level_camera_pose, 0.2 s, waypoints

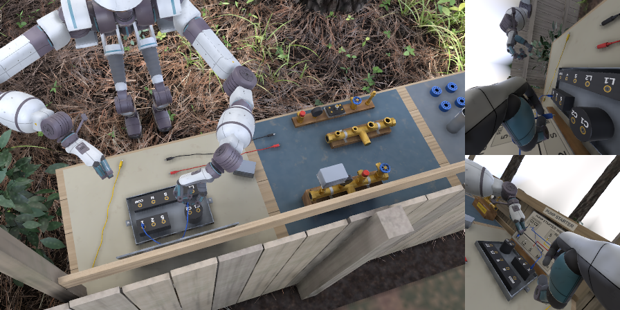R -384 1509 657, 34 88 -34, 64 -48 -60, 12, tips 24 35 133, 26 81 135, 9 55 93. L -76 1544 557, -15 71 -69, 99 10 -11, 0, tips 24 -44 134, 28 -69 136, 9 -56 78. Base. Camera 1701, 6 89 45, 100 -6 0
R404877414534588466564452440012t500500500i500500500m500500500 L481886389485571431599510489000t500500500i500500500m500500500 B500500500

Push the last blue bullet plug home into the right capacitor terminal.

R404877415534588466565452441013m500500498 L482891388485567427599506485000t501495498i501504498m500501500
